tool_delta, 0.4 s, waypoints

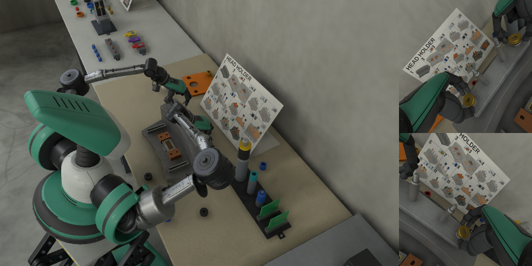R -5 1006 903, 1 100 -1, 87 -1 50, 32, tips 14 25 124, 25 71 125, 6 73 126, -10 42 57, -22 41 52. L -96 1003 1093, 1 100 0, -100 1 -9, 32, tips 17 -23 125, 24 -69 125, 7 -70 125, -10 -42 56, -22 -41 51. Base. Camera 1168, 0 74 67, 100 1 0

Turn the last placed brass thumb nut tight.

R499502500499500403491t501504500i499495500m501495500r500499509l501498507 L501499501500501404491t499495500i499503500m500503500r501502510l501502508
